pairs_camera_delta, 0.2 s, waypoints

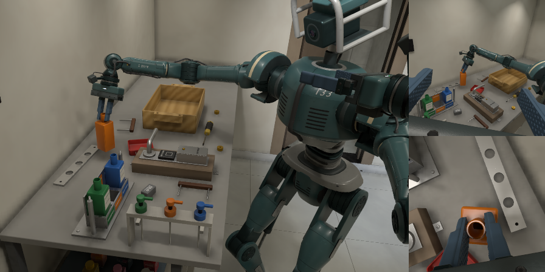R -379 -71 1298, -19 98 8, -94 -21 26, 21. L 225 -110 642, -64 -33 69, 76 -14 64, 110. Base. Camera 748, 6 -88 -47

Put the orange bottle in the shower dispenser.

R: position x=+3 y=-47 z=-26 rotation rx=-0.5 ry=+0.5 rz=+0.1 grip=-20 | L: position x=+0 y=+0 z=+0 | base forward=+0 left=+0 turn_left=+0.0
